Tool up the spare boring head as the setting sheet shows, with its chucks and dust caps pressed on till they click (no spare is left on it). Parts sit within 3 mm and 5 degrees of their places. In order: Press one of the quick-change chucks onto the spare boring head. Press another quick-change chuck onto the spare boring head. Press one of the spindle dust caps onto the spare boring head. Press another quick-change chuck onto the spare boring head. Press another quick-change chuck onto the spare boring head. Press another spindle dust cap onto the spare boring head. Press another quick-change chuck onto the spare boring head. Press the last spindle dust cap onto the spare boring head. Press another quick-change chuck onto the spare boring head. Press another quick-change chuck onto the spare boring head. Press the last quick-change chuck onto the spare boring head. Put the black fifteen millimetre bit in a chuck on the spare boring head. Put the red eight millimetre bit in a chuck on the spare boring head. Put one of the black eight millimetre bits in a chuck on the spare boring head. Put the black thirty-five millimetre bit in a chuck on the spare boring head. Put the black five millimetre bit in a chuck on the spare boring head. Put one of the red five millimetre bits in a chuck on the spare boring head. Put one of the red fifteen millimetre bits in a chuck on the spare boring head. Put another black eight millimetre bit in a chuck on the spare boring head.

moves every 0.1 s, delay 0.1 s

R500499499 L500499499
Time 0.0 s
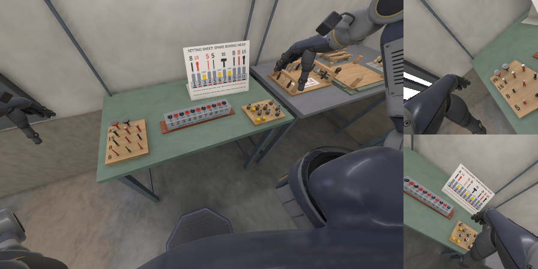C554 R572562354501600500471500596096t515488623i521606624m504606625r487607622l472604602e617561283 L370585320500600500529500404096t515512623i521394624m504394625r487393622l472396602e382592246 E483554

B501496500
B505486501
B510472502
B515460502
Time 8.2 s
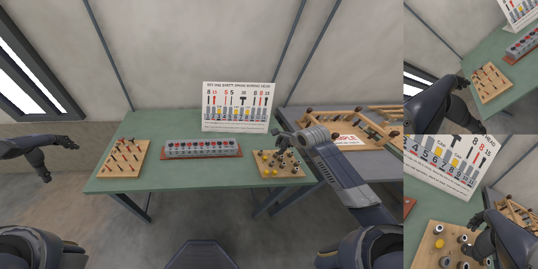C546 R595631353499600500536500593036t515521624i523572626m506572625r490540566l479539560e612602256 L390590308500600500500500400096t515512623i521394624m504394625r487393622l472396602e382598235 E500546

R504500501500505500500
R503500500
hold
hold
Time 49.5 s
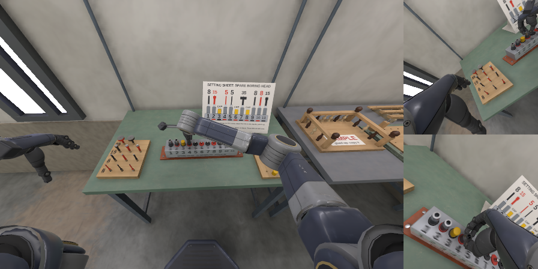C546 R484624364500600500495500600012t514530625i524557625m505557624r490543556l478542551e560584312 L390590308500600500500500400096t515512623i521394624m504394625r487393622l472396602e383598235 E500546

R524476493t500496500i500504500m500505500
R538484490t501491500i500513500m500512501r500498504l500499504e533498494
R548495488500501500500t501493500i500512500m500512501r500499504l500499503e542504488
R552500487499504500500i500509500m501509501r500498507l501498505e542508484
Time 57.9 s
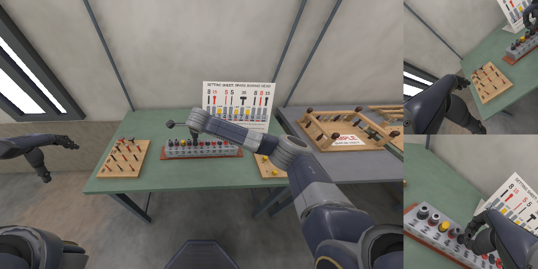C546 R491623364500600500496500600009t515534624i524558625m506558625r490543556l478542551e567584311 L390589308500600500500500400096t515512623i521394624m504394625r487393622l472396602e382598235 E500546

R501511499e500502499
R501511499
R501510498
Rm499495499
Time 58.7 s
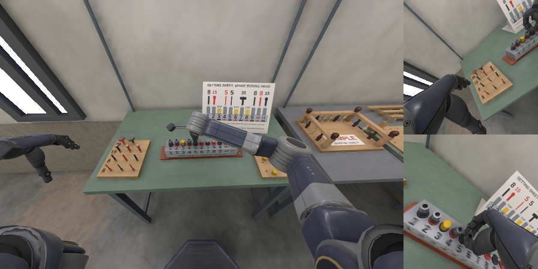C546 R491626365500600501496499600009t514533625i523557625m505557624r490543556l478542551e567585311 L390590309500600500500500400096t515512623i521394624m504394625r487393622l472396602e383598236 E500546

R502494499t500499500i500501500m500501500
R504487499t500498500i500502500m500502500
R513478497t500497500i500503500m500503500
R524476494t500497500i500504500m500505500
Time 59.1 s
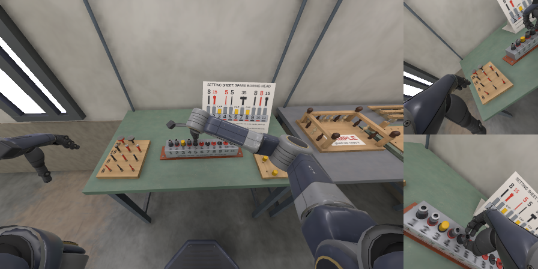C546 R492622364500600500496500600013t515531625i524559625m505559624r490543556l478542551e567584310 L390590308500600500500500400096t515512623i521394624m504394625r487393622l472396602e383598235 E500546

R537485492t500490499i500512500m500513500r500500503l500499501e533497491
R548495491i500512500r500499504l501498505e542502484
R552500490i500509500m501508501r500498507l500499504e543505479
R552501490m501503501r500499504l500499503
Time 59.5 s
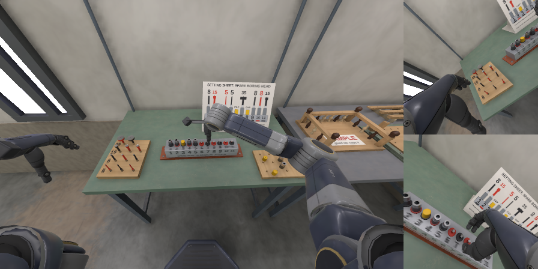C546 R510617361500600501496499600034t514522624i524571625m506571624r490542559l479540554e581583307 L390590308500600500500500400096t515512623i521394624m504394625r487393622l472396602e382598235 E500546

R552501490r500501503l500500502
R552502490m500501500r500500502e537507468
R552502490r500500502l501500502e535505466
R552502490e532505464
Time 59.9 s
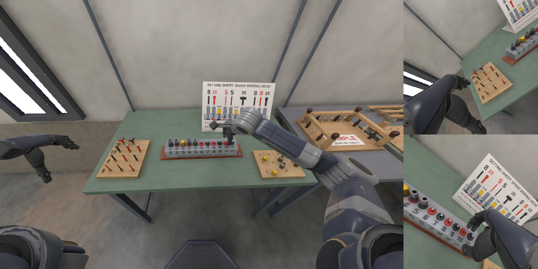C546 R533618357500600501496499600037t514520624i524573625m506573625r490541564l478540557e599587293 L390590308500600500500500400096t515512623i521394624m504394625r487393622l472396602e382598235 E500546

R552501491r500500501l500500502e528505462
R552501491r500499501e525504461
R551501490e521504461
R551502490r500499501l501499501e517504462
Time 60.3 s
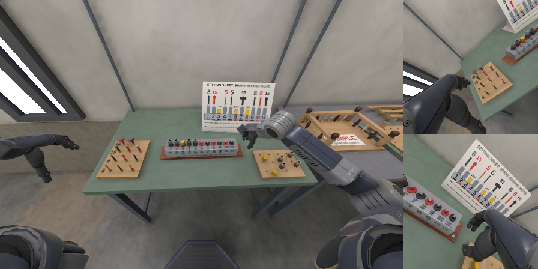C546 R556619353500600500496500600038t514520624i524573625m506573625r490541565l478540559e612589276 L390590308500600500500500400096t515512623i521394624m504394625r487393622l472396602e382598235 E500546

R551504491e514504462
R549508491500500500500e510505464
R536518493e504509471
R521527495
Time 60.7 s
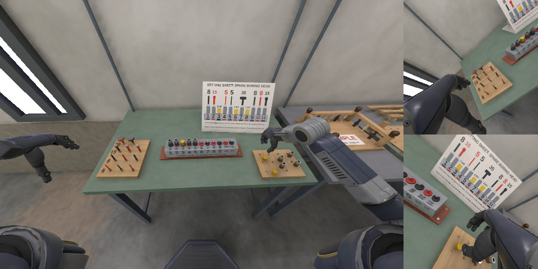C546 R578622349500600500496500600038t514520624i524573625m506573625r490540566l479539560e618591259 L390589309500600500500500400096t515512623i521394624m504394625r487393622l472396602e382598235 E500546

R509526498500500500500
R503518499
R500509499
hold
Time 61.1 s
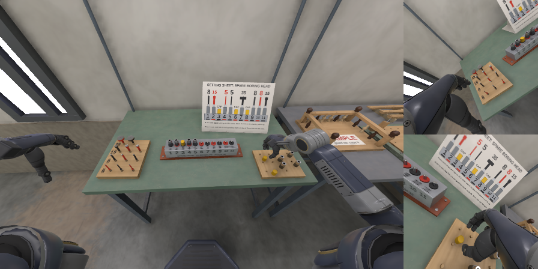C546 R581632348500600500495500600038t514520624i524573625m506573625r490540566l479539560e616596253 L390590309500600500500500400096t515512623i521394624m504394625r487393622l472396602e382598235 E500546

hold
hold
R500510499t501504500i500495500m500495500
R500520499
R500520498t500504500i500495500m500495500
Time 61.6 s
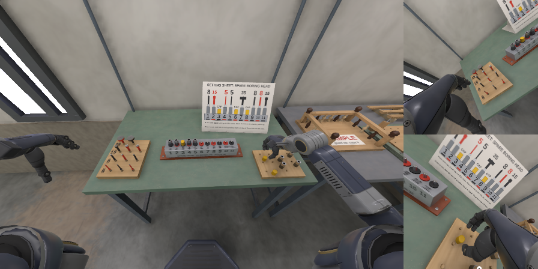C546 R581634349500600500495500600036t515521624i524572625m506572625r490540566l479539560e616598252 L390590309500600500500500400096t515512623i521394624m504394625r487393622l472396602e382598235 E500546

R500516498t500503500i500495500m500495500e497505497
R501510499t500503500i500495500m500495500
R500506499t500503500i500495500m500495500
Rt500503500i500495500m500495500
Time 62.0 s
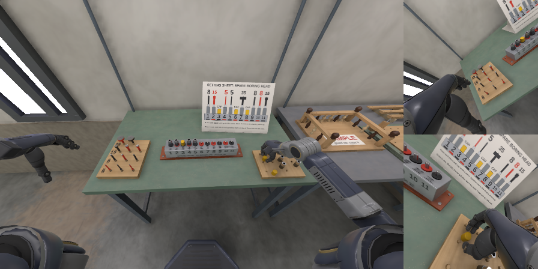C546 R581642348500600500495500600024t515525624i524565625m506565625r490540566l479539560e614601251 L390590309500600500500500400096t515512623i521394624m504394625r487393622l472396602e382598235 E500546

Rt500503500i500495500m500495500
Rt500504500i500495500m500495500
Rt500504500i500495500m500495500
Rt500503499i500498499m500498499
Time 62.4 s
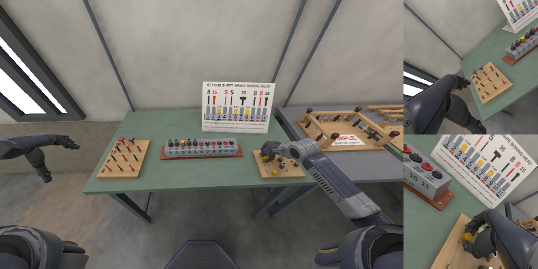C546 R581642348500600500496500600016t515528624i524559626m506560626r490540566l479539560e614601250 L390590309500600500500500400096t515512623i521394624m504394625r487393622l472396602e382598235 E500546

Rt501511497i499495498m500496497r500501498l500501498
Rt502518494i498493496m499493495r500500497l500500497
Rt502520494i498491497m499491496r500500497l501500497
Ri498490497r500500497l501500497
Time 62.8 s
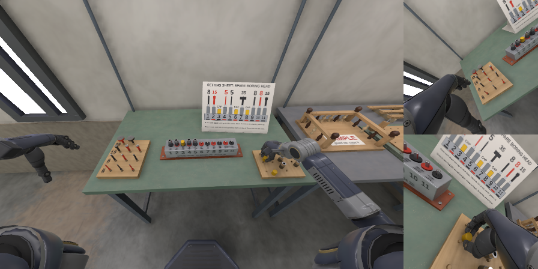C546 R581642348500600500495500600013t515530624i524558625m506559625r490540564l479539558e614601251 L390590309500600500500500400096t515512623i521394624m504394625r487393622l472396602e382598235 E500546

Rr500500497
R500498499m500490496r500500497l500500498
R500492499t501515496i498492497m500492497r500500497l500500498
R501484499t500512496i499493497m500493497l500501498
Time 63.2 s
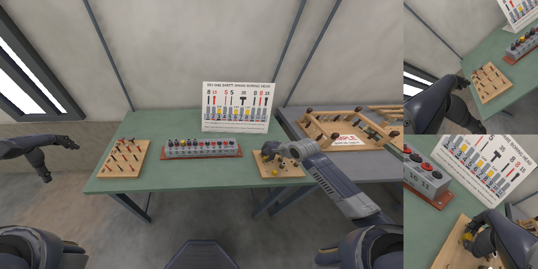C546 R581642348500600500496500600012t515530624i524558626m506558625r490540561l479539555e614601251 L390590309500600500500500400096t515512623i521394624m504394625r487393622l472396602e382598235 E500546

R501473499r500501497l500501498
R499464500t501513496l500501498
R491458501i498494498e509477517
R482457503r499501499l500501499e508475523
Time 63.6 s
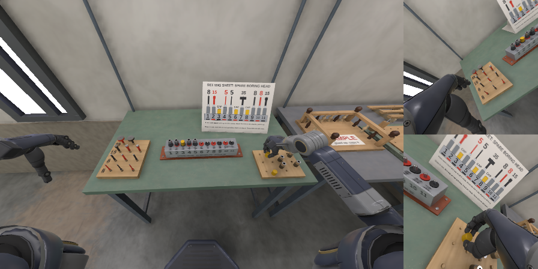C546 R581631348500600500496500600013t515530624i524557625m506558625r490541557l479540552e616597253 L390590309500600500500500400096t515512623i521394624m504394625r487393622l472396602e382598235 E500546

R469467505e500482531
R456481507t501515496r500501499l500501499e493489537
R451491509i499493498r500502499e488492540
R450497509t501516495i499492497m500492496e483496540
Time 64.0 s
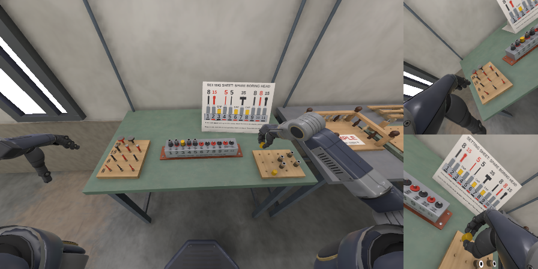C546 R568617351500600500496500600013t515530624i524558625m506558625r490542556l478541551e617588266 L390590309500600500500500400096t515512623i521394624m504394625r487393622l472396602e382598236 E500546

R450500509e479496540
R450500509i498492497e475495540
R449500508e472495539
R449500508e469495537
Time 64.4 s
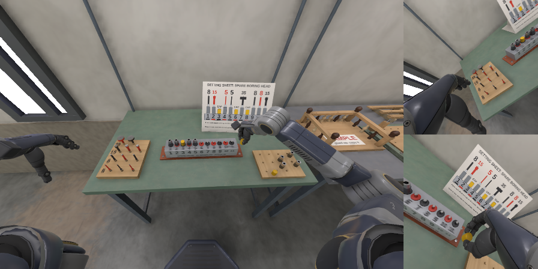C546 R545616356500600500496500600012t515530624i524557625m507558625r490543556l478542551e608586284 L390590308500600500500500400096t515512623i521394624m504394625r487393622l472396602e382598235 E500546

R450499509500500500500e466495535
R450499509e463494533
R451500508e461494529
R452500508e460494525
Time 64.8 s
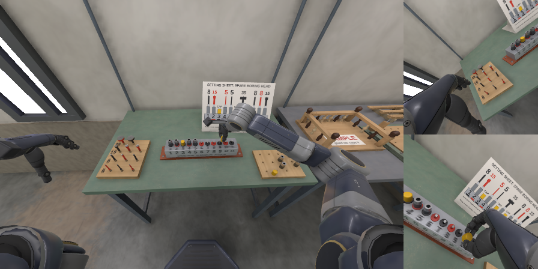C546 R522616360500600500496500600013t515530624i524557625m507558625r490543556l478542551e593583300 L390589308500600500500500400096t515512623i521394624m504394625r487393622l472396602e382598235 E500546

R458500507e463495520
R466502506t502517495e469497514
R477504504t502518494i498492497m499491496
R488504501
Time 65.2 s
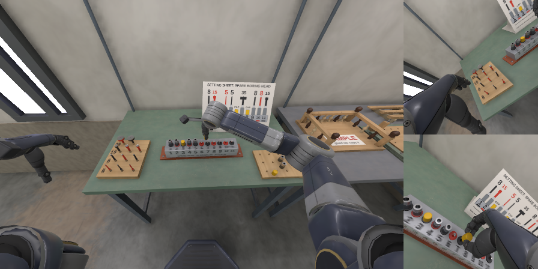C546 R503617364500600500496500600013t515530624i524557625m507558625r490543556l478542551e577581309 L390590308500600500500500400096t515512623i521394624m504394625r487393622l472396602e383598235 E500546

R496503500
Rt501513497i499494498m500494498
Rm500493497
hold
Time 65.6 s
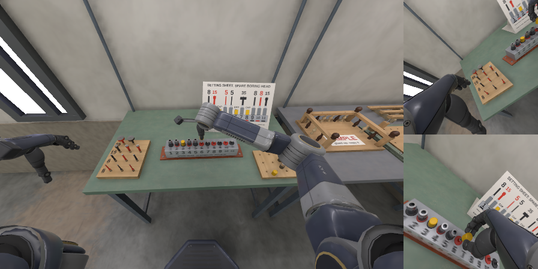C546 R499618364500600500496500600013t515530624i524558625m506559625r490543556l478542551e574582310 L390590308500600500500500400096t515512623i521394624m504394625r487393622l472396602e383598235 E500546

hold
hold
hold
R502499498
hold
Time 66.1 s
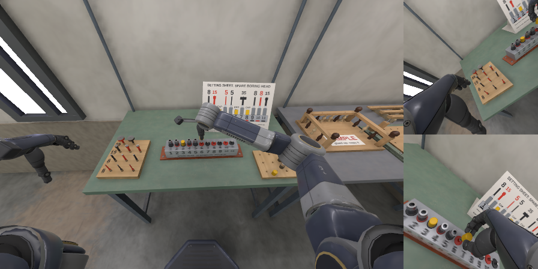C546 R499618364500600500496500600013t515530624i524558625m506559625r490543556l478542551e574582310 L390590308500600500500500400096t515512623i521394624m504394625r487393622l472396602e383598235 E500546

hold
hold
R500506500
R500512501
R501513500
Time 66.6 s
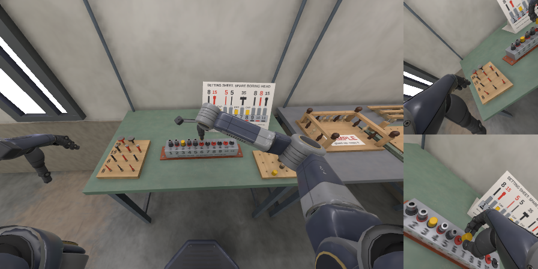C546 R499619364500600500496500600013t515530624i524558625m506559625r490543556l478542551e574582310 L390590308500600500500500400096t515512623i521394624m504394625r487393622l472396602e383598235 E500546

R501510500
R501509499
R501508499
R501508499
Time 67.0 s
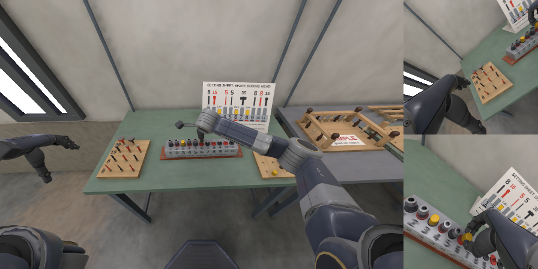C546 R499625365500600500496500600013t515530624i524558625m506559625r490543556l478542551e574585309 L390590308500600500500500400096t515512623i521394624m504394625r487393622l472396602e383598235 E500546

R501510499
R501511499e500501500
R501511499e500501500
Rt502516495i498493498e499504499
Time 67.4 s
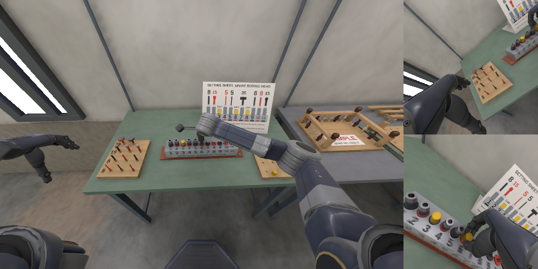C546 R499628365500600501496499600013t515530624i524557625m506558625r490543556l478542551e574586308 L390590308500600500500500400096t515512623i521394624m504394625r487393622l472396602e383598235 E500546

R501508499t502518494m500493497
Rt501520493i498492497m500492497
hold
Rt501515496i499494498m499494498
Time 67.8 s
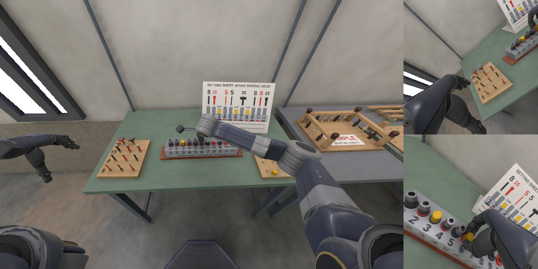C546 R499629365500600501496499600012t516530624i523557625m507558624r490543556l478542551e574587308 L390590309500600500500500400096t515512623i521394624m504394625r487393622l472396602e382598236 E500546

R501502499t500505499i500498499m500498499
R501499499t500499500i500501500m500501500
R501493499t500498500i500502500m500502500
R502486499t500497500i500503500m500503500
R507475498t500497500i500504500m500504500
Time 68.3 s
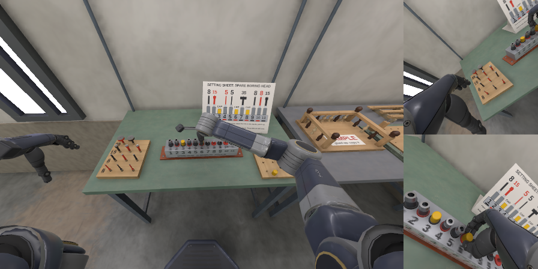C546 R499628365500600500496500600017t516527624i523559625m506560625r490543556l478542551e574586308 L390590308500600500500500400096t515512623i521394624m504394625r487393622l472396602e382598235 E500546

R515469496t500491500i500513500m500511500r500498504l500499504
R530477493t499494500m500510500r500499504l500499503e526491493
R545488491500499500500t499497500m500507500r500498507l501498505e538497484
R553496491499496500500r500500504l500499502e543504476
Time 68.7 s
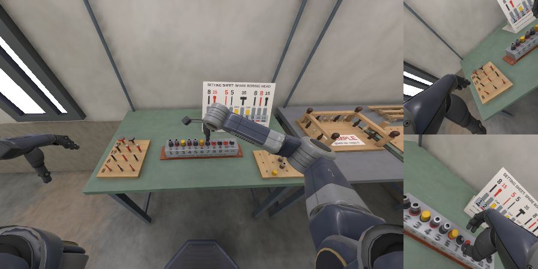C546 R509618363500600501495499600035t515520624i523571625m506570625r490542559l478541554e580583307 L390590308500600500500500400096t515512623i521394624m504394625r487393622l472396602e383598235 E500546

R554500490499493500500t500501500r500500503l500500502e543507470
R553501490500492500500m500501500r500500502l500500502e542507465
R552501490500492500500r500500502e538507462
R552501490500492500500e533506461
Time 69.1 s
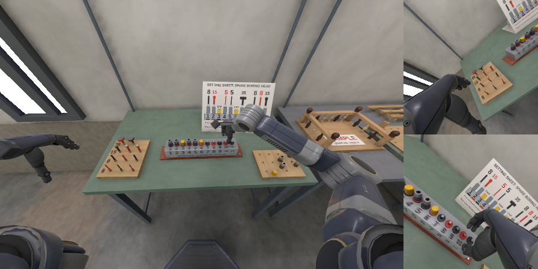C546 R532618359500600500485500599036t515521624i523572625m506572625r490541564l478540557e599585294 L390590308500600500500500400096t515512623i521394624m504394625r487393622l472396602e382598235 E500546

R552501491500492500500r500499501l501500502e530504460
R553502490500492500500r500499501e525504460
R553501490500492500500e520503461
R552501491500492500500e516502463
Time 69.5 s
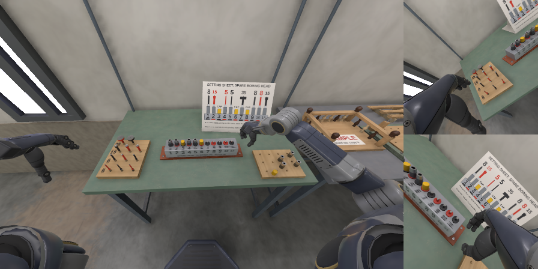C546 R556618355500600500473500596036t515521624i523572625m506572625r490540566l479540559e613587275 L390589308500600500500500400096t515512623i521394624m504394625r487393622l472396602e382598235 E500546

R553501491500492500500l500499501e512502467
R553501490500491500500e510502469
R552502490500491500500e507501474
R552502490500492500500e505500479
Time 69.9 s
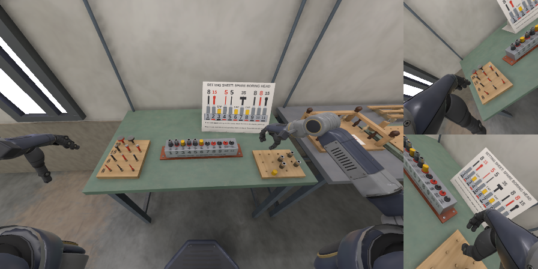C546 R579619351500600500461500592036t515521624i523572625m506572625r490540566l479539560e619588260 L390590308500600500500500400096t515512623i521394624m504394625r487393622l472396602e382598235 E500546

R550505491500493500500
R540513493500495499500
R528522494
R515522496
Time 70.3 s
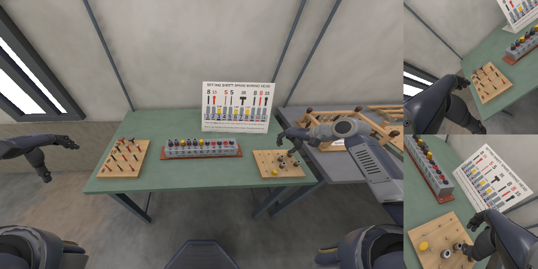C546 R598624348500600500453500588036t515521624i523572625m506572625r490540566l479539560e620590252 L390589309500600500500500400096t515512623i521394624m504394625r487393622l472396602e382598236 E500546

R505517498
R501509499
hold
hold
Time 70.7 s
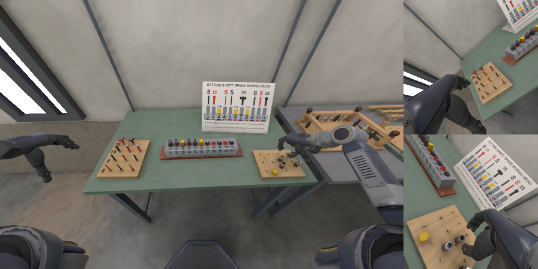C546 R601630347500600500453500588036t515521624i523572625m506572625r490540566l479539560e618594250 L390589309500600500500500400096t515512623i521394624m504394625r487393622l472396602e382598235 E500546

hold
hold
hold
R499499499
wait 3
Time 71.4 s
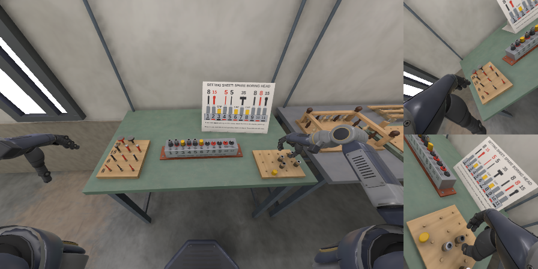C546 R601630347500600500453500588036t515521624i523572625m506572625r490540566l479539560e618594250 L390589309500600500500500400096t515512623i521394624m504394625r487393622l472396602e382598235 E500546

R500510499t500505500i500496500m500496500e499502499
R500520500e497506498
R500520499t500505500i500496500m500496500
R500516499t500504500i500496500m500496500
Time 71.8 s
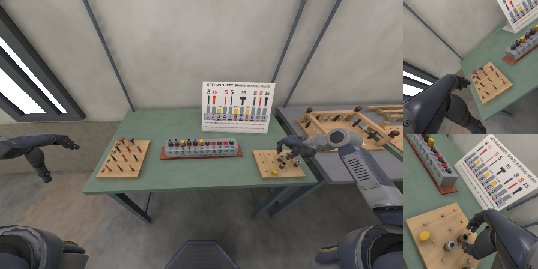C546 R601635347500600500453500588028t515525624i523568625m506569625r490540566l479539560e618595250 L390590309500600500500500400096t515512623i521394624m504394625r487393622l472396602e382598235 E500546

R500510499t500504500i500496500m500496500
R500505499t500504500i500496500m500496500
R500502499t500504500i500496500m500496500
Rt500504500i500496500m500496500
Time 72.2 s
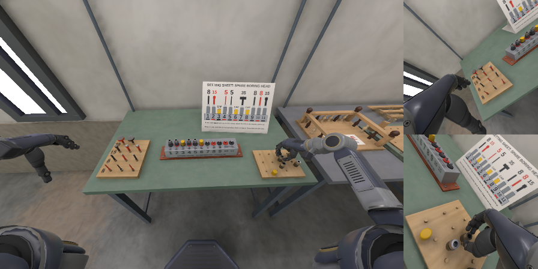C546 R601640347500600500453500588018t515530624i523564625m506564625r490540566l479539560e616598249 L390590309500600500500500400096t515512623i521394624m504394625r487393622l472396602e382598235 E500546

R500500499t500504500i500496500m500496500
Rt499504500i500496500m500496500
Rt500499500i500501500m500496500
Rt500503499i500499500m500499500
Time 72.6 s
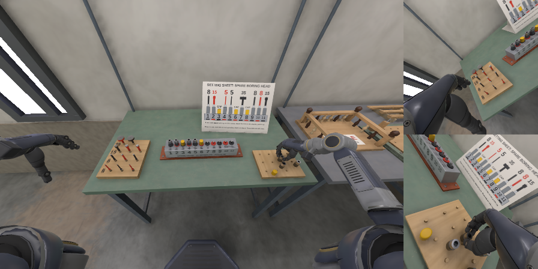C546 R601640347500600500453500588013t515532625i524560626m506560625r490540566l479539560e616598249 L390590309500600500500500400096t515512623i521394624m504394625r487393622l472396602e382598235 E500546

Rt501510497i499497499m500498499r500500499l500501498
Rt501513496i499495498m500497498r500500497l501500497
Rt501509497l501500497
Rt501509497r500500497l501501497
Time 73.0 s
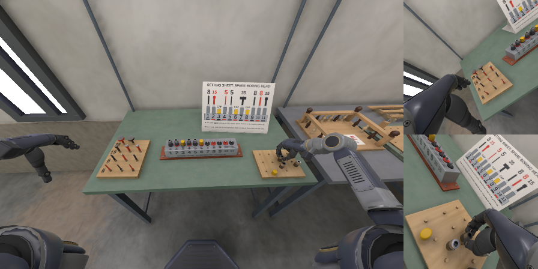C546 R601640347500600500453500588011t516534624i523560625m507560625r490540564l479539558e616598249 L390590309500600500500500400096t515512623i521394624m504394625r487393622l472396602e382598235 E500546

R500498499i499494498m499496498r500500497l501500497
R500492499t500510497r500500497l500500498
R500483499r500500497l500500498
R499472499r500501497l500500498
